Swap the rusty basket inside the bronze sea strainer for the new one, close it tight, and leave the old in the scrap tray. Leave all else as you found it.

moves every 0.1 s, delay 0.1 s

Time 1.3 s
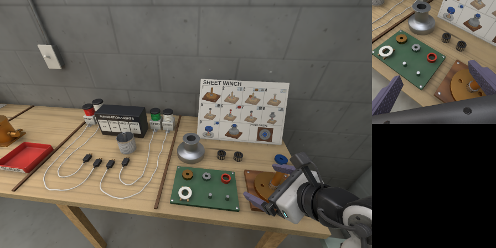C537 R551600320470562573579472555110e563642232 E493537

hold
E510500
E536500
E569500
E595500
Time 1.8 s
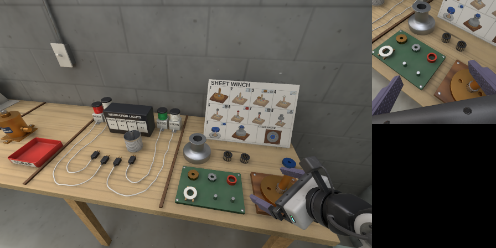C537 R558600315476562575583472549110e563642227 E497537

E602500
E588501
E557501
hold
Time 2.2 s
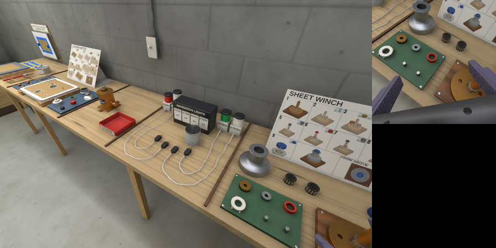C537 R587600285508562578595472513110e557642202 E520537

hold
hold
hold
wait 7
Re501502505
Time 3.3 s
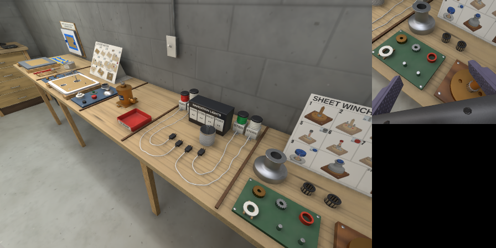C537 R591600279513562578596472506110e555642198 E524537

Re503507513
Re505509519
Re504507515
hold
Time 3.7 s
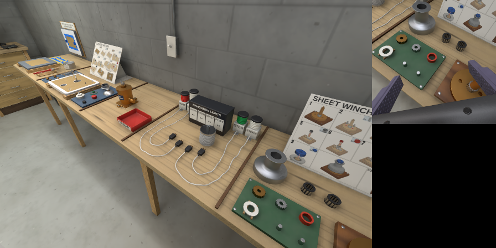C537 R591600279513562578596472506110e556644203 E524537

hold
hold
hold
B500502500
B500505499
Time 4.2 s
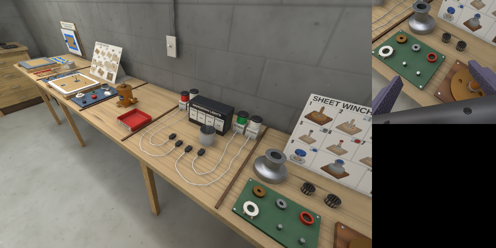C537 R591600279513562578596472506110e556645205 E524537

B501507499
B501509499
B501511499
B501513498
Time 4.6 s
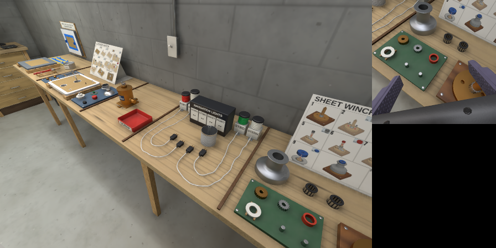C537 R591600279513562578596472506110e556645205 E524537

B501515498
B501517498
B502519498
B502520498
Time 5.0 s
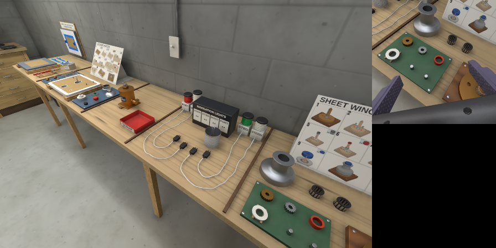C537 R591600279513562578596472506110e556645205 E524537

B502522497
B502525497
B502527497
B502528497
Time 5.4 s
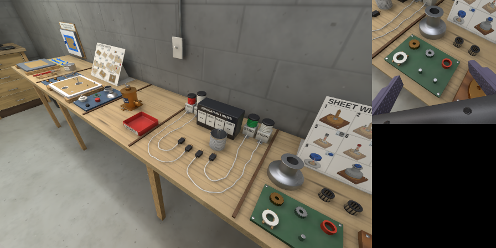C537 R591600280513562578596472506110e556645205 E524537

B503530496
B503532496
B503533496
B503534496
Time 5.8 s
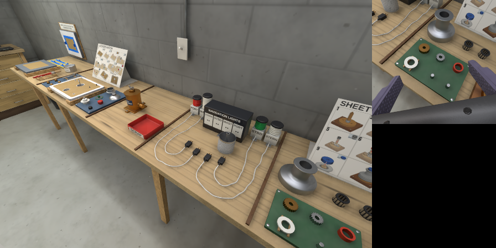C537 R591600279513562578596472506110e556645205 E524537

B503536495
B503538495
B503539495
B504540496
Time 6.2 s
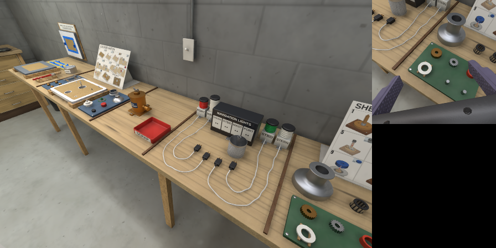C537 R591600279513562578596472506110e556645205 E524537

B504541495
B504541495
B504542495
B504544495
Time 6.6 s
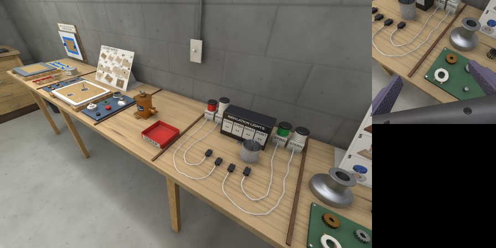C537 R591600279513562578596472506110e556645205 E524537

B504545494
B504545494
B504545495
B504546495
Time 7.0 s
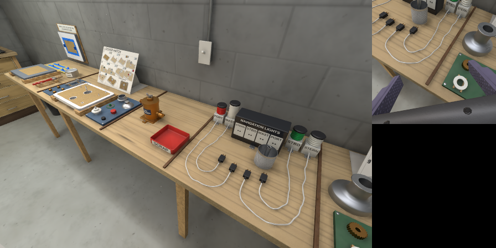C537 R591600279513562578596472506110e556645205 E524537

B504546494
B504546494
B504546494
B504547495
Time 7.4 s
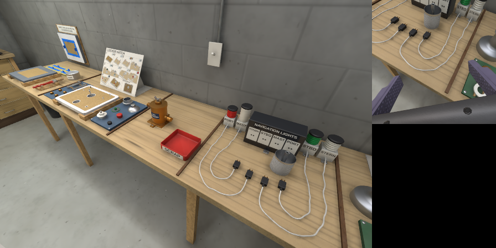C537 R591600279513562578596472506110e556645205 E524537

B504547495
B504546494
B504546494
B504546494
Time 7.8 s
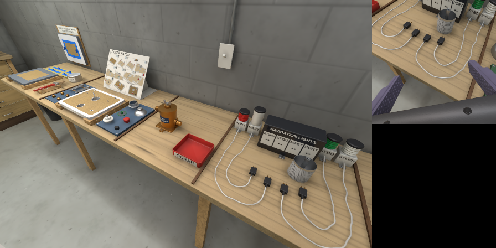C537 R591600279513562578596472506110e557645205 E524537

B504545495
B504544495
B504544495
B504543494
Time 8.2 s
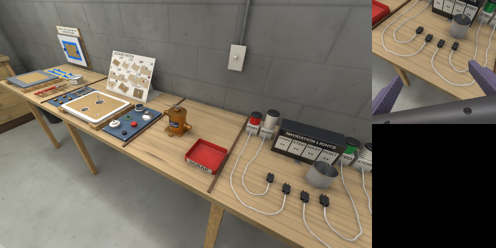C537 R591600279513562578596472506110e556645205 E524537

B503542495
B503542495
B504541495
B504539495
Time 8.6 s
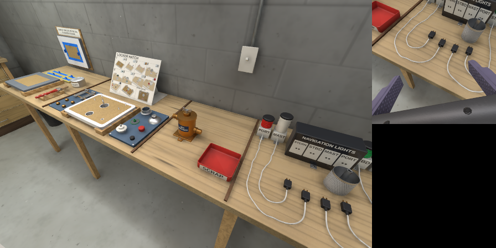C537 R591600280513562578596472506110e556645205 E524537

B503538495
B503537496
B503535496
B503533496
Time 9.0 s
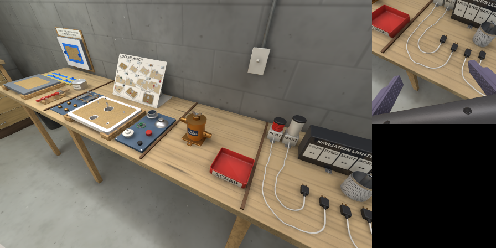C537 R591600280513562578596472506110e556645205 E524537

B503532496
B503531496
B502529496
B502528497
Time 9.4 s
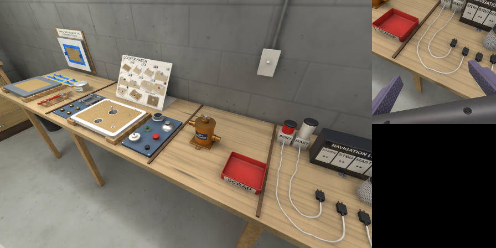C537 R591600279513562578596472506110e556645205 E524537

B502526497
B502524497
B502522497
B502520498
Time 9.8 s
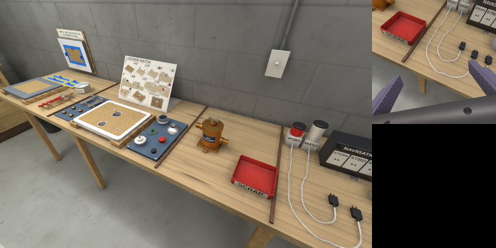C537 R591600279513562578596472506110e557645205 E524537

B502518498
B501515498
B501513498
B501512499
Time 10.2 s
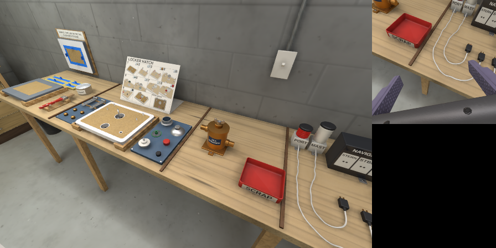C537 R591600279513562578596472506110e556645205 E524537

B501510499
B501508499
B500505499
B500503499
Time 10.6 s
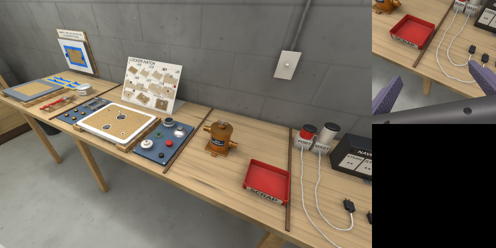C537 R591600279513562578596472506110e557645205 E524537

hold
hold
hold
E490500
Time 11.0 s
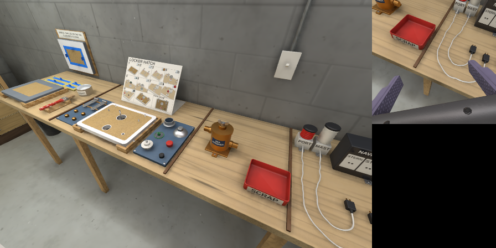C537 R591600279513562578596472506110e556645205 E524537

E466502
E432504
E402506
E384507
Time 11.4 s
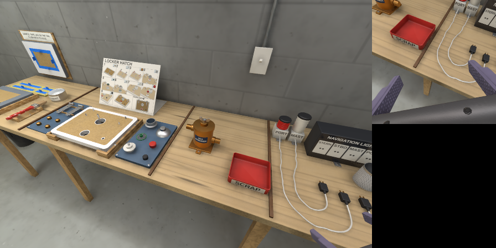C538 R581600294499562579593472523110e560645215 E514537

E383507
E400506
E432504
hold
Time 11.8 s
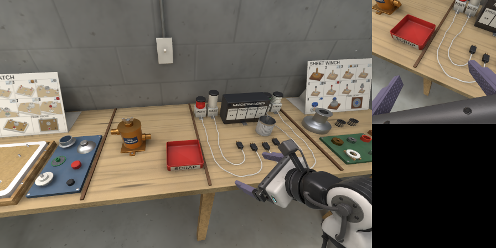C539 R542599325463562570573472563110e560644244 E487539

hold
hold
hold
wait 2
R491500504498501499460e507493499
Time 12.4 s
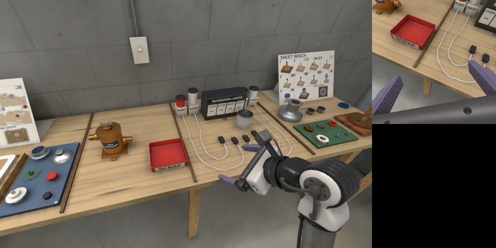C539 R534599328458562566567472569110e558644249 E482539

R481500509496501498460e516483498
R470500515494501498460e525471501
R461500520492502497500e527465517
R455500522491503496460
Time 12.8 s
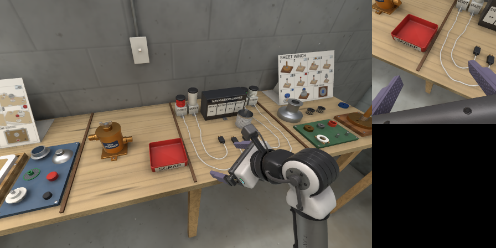C539 R526599332460566563568475569107e565637249 E482539

R454500522491503496470e520456541
R454500522491503497500e518449542
R455500521491503497500
R455500522491503496500
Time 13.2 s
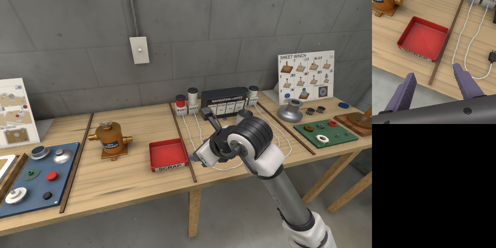C539 R507600341467577554569481569062e574618266 E482539

R454499522491503496500
R454499522491503496500
R454499521491503497500e481452550
R454500521491503497500e474452547
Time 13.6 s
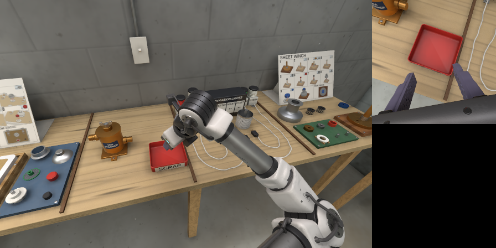C539 R488599351474586544572487568062e570600292 E482539

R455499521491503496500
R455499521491503496500
R455500521491503496500
R455499521492503496500e454470535
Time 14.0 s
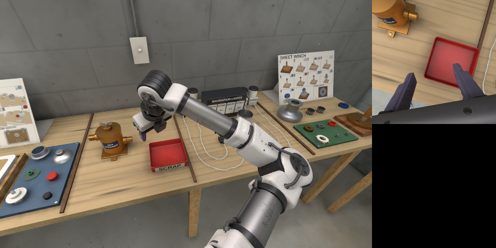C539 R468600360481593532574492567062e556582312 E482539

R455499521492503496500e454467529
R455498521492503496500e450472526
R455499521491503496500e444483525
R455499521491503496500
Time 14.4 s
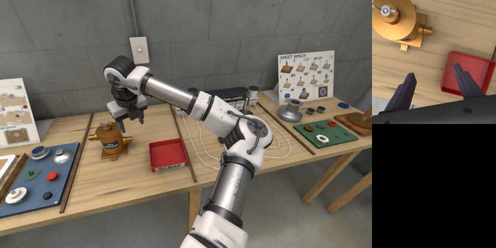C539 R448599370489597520577496564062e535570326 E482539

R455499521492503496500e441481515
R456499521492504496500e438477510
R458498520492504496500
R466499516494502497500
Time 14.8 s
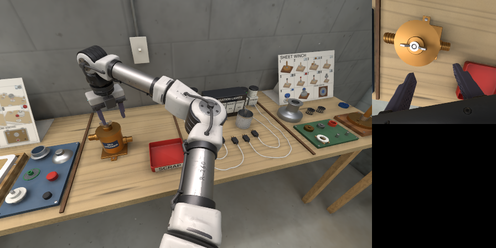C539 R429598379496600507580499560062e508562334 E482539

R477500511496501498500
R490500506
R497500502
hold
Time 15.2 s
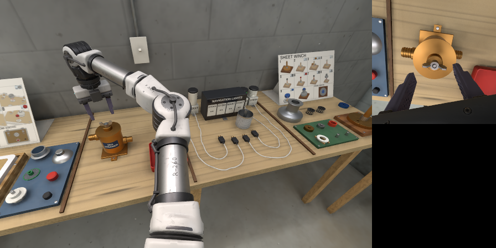C539 R418598384500600499582501558062e491560334 E482539

hold
R498503494
R495507486
R492511478
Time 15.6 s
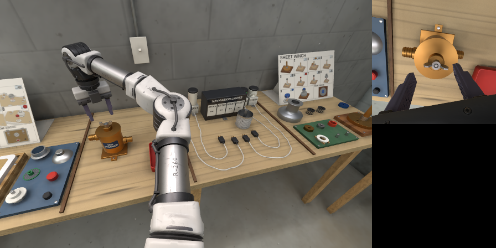C539 R417599382499600500582500558062e491561335 E482539

R491514474
R493518479
R497519490
R505512504
